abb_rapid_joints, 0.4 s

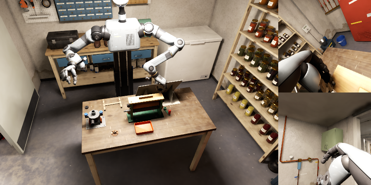R joints -11 60 5 122 -8 -41 104, 593 -420 557, 81 14 -57, 51 -63 58, 19, tips 16 22 123, 26 70 125, 6 44 75, -13 40 67. L joints 45 64 -78 125 31 -102 136, 478 242 280, 1 4 -100, -49 -87 -4, 25, tips 16 -19 124, 25 -60 125, 6 -60 125, -14 -42 56. Torso joints 918. Base. Camera 1579 -204 1288, -73 17 -66, 22 98 1
T_ROB_R: MoveAbsJ [-11.0,59.9,4.9,122.1,-8.0,-40.6,103.8], vmax, fine, tool0;
T_ROB_R: g_MoveTo 18.8;
T_ROB_R: Set_thumb [16.5,21.9,123.1];
T_ROB_R: Set_index [25.6,70.5,125.1];
T_ROB_R: Set_middle [5.6,43.9,75.0];
T_ROB_R: Set_ring [-13.1,40.3,66.7];
T_ROB_L: MoveAbsJ [44.7,63.8,-77.5,125.1,30.6,-101.9,136.0], vmax, fine, tool0;
T_ROB_L: g_MoveTo 25.0;
T_ROB_L: Set_thumb [16.4,-18.8,124.1];
T_ROB_L: Set_index [24.7,-60.5,125.4];
T_ROB_L: Set_middle [5.6,-60.0,124.8];
T_ROB_L: Set_ring [-13.5,-42.5,56.1];
Set_torso [917.8];
Set_base [0.0,0.0,0.0];

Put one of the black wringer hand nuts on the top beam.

T_ROB_R: g_MoveTo 18.7;
T_ROB_R: Set_thumb [16.6,22.0,123.1];
T_ROB_R: Set_index [25.8,70.5,125.1];
T_ROB_R: Set_middle [5.6,44.0,75.0];
T_ROB_R: Set_ring [-13.3,40.3,66.0];
T_ROB_L: MoveAbsJ [43.8,62.2,-78.7,122.7,28.8,-100.6,136.3], vmax, fine, tool0;
T_ROB_L: g_MoveTo 9.9;
T_ROB_L: Set_thumb [18.2,-35.8,121.1];
T_ROB_L: Set_index [23.7,-50.2,122.0];
T_ROB_L: Set_middle [5.6,-53.1,122.0];
T_ROB_L: Set_ring [-13.4,-42.5,56.0];
